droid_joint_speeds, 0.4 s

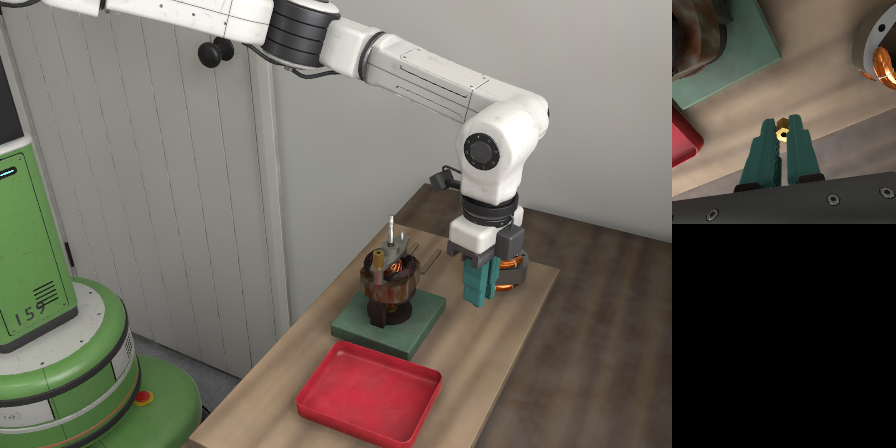R joints -59 70 88 53 -73 -80 7, 866 275 89, 0 0 -100, 5 100 0, 12. Torso joints 527. Camera 1235 -387 677, -58 61 -54, 74 68 -3

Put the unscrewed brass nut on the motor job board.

[0.15, -0.11, 0.01, -0.34, 0.00, 0.16, 0.81, 1.00, 0.000]
